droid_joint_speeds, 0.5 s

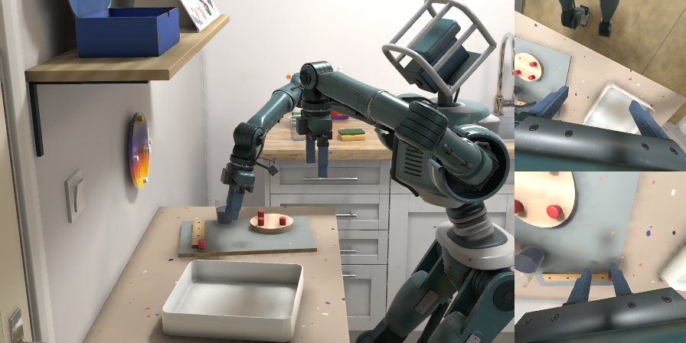R joints 111 13 -118 74 -74 64 -134, 581 -52 96, 24 5 -97, -18 98 0, 34. L joints 127 40 -97 101 -59 101 -118, 404 166 277, 0 0 -100, 0 100 0, 110. Torso joints 354. Base. Camera 778 1783 766, -14 -95 -29, -99 15 -2

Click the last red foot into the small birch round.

[-0.29, -0.38, 0.04, -0.81, -0.10, -0.14, -0.28, 0.69, 0.00, 0.00, 0.00, 0.00, 0.00, 0.00, 0.00, 0.00, 0.000, 0.000, 0.000, 0.000]
